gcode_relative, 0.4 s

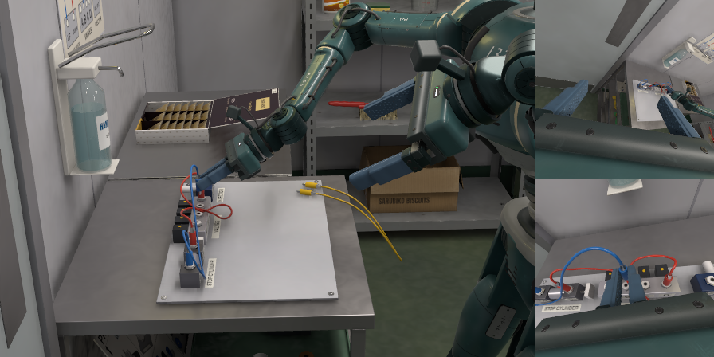R 614 -234 117, 85 6 -52, 7 -100 1, 12. L 393 444 447, 73 -44 -53, -28 -89 37, 110. Base. Camera 554 1345 795, -4 -92 -39, -100 6 -3

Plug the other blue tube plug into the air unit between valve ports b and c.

T1 G91 G1 X2.3 Y-0.6 Z-17.9 A0.7 B-0.6 C0.1 S0.0
